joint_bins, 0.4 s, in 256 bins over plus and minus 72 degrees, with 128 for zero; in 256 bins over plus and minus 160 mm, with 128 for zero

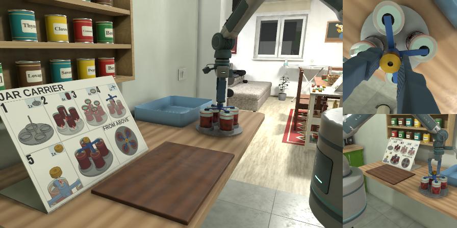R joints 44 47 86 0 47 122, 482 -440 141, 1 0 -100, 23 -97 0, 31. Torso joints 344. Base. Camera 346 700 361, 29 -92 -25, -95 -30 0

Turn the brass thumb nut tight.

129 127 131 128 127 190 121 128 128 128 128
